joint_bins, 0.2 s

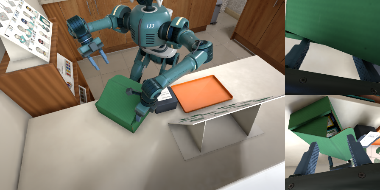R joints 93 22 -60 83 -80 93 -13, 494 -12 217, 6 50 -87, -98 21 6, 52. L joints 111 40 -115 66 -59 83 -72, 568 273 88, -1 -22 -97, -100 4 0, 80. Torso joints 223. Base. Camera 895 500 717, -52 -36 -78, -52 85 -4

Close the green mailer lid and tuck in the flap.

160 95 103 81 122 161 93 120 128 128 128 128 128 128 128 185 127 128 128 128
